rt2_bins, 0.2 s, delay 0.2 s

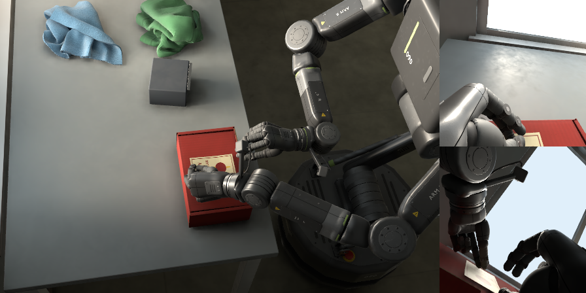R 511 74 865, 85 1 -53, 53 -2 85, 22, tips 15 29 124, 23 65 125, 6 65 126, -10 40 66, -21 39 60. L 642 97 852, 12 -73 -68, -99 -16 1, 0, tips 16 -36 124, 23 -48 125, 6 -44 121, -10 -42 60, -22 -40 55. Base. Camera 776 754 2057, -15 -51 -85, -98 17 7

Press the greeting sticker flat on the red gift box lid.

0 129 128 124 127 129 128 197 128 128 128 128 128 128 128 128 128 128 128 128 128 128 128 120 127 128 128 128 128 255 128 128 128 128 128 128 128 128 128 128 128 128 128 128 128 128 128 128
